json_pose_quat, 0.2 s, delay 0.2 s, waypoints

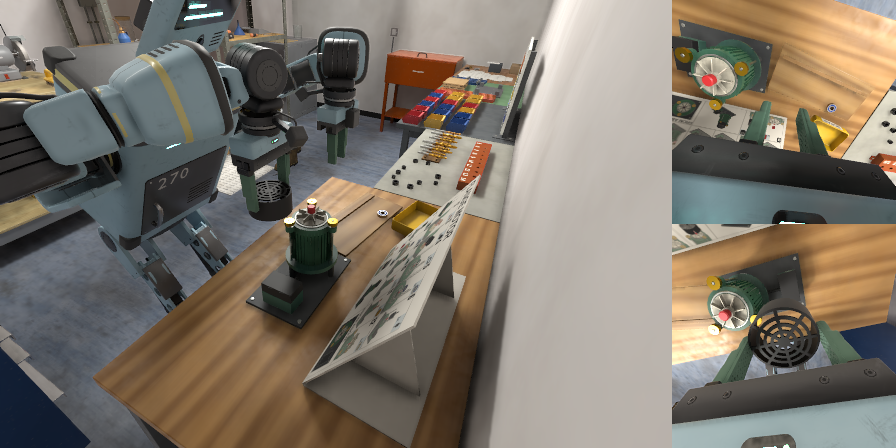R 475 -112 272, 0 1 -100, 0 -100 -1, 82. L 492 124 263, 0 -1 -100, -1 100 -1, 35. Base. Camera 821 -518 579, -37 73 -58, 88 47 4
{"right": {"position": [0.475, -0.112, 0.272], "rotation": [0.007, -1.000, 0.001, 0.001], "gripper": 0.082}, "left": {"position": [0.492, 0.124, 0.263], "rotation": [0.001, -0.006, 1.000, -0.004], "gripper": 0.035}, "base": [0.000, 0.000, 0.000]}

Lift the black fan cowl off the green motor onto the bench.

{"right": {"position": [0.447, -0.227, 0.271], "rotation": [0.000, -1.000, 0.001, 0.000], "gripper": 0.072}, "left": {"position": [0.500, 0.011, 0.245], "rotation": [0.002, -0.006, 1.000, -0.006]}}
